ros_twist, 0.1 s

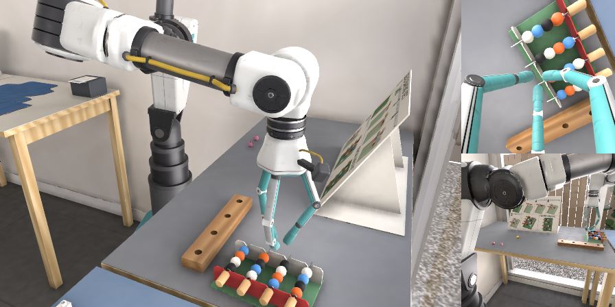R 420 -615 870, 1 0 -100, -98 -19 -1, 14, tips 0 -13 199, 12 7 199, -12 7 199. Base. Camera 421 -1143 1283, -15 89 -43, 99 16 0

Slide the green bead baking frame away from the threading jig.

twist: {linear: {x: -0.006, y: 0.003, z: -0.048}, angular: {x: 0.00, y: 0.00, z: 0.00}}
gripper: {position: 0.014}
thumb: {thumb_x: 0.000, thumb_y: 0.000, thumb_z: 0.000}
index: {index_x: 0.000, index_y: 0.000, index_z: 0.000}
middle: {middle_x: 0.000, middle_y: 0.000, middle_z: 0.000}
cmd_vel: {linear: {x: 0.000, y: 0.000}, angular: {z: 0.00}}
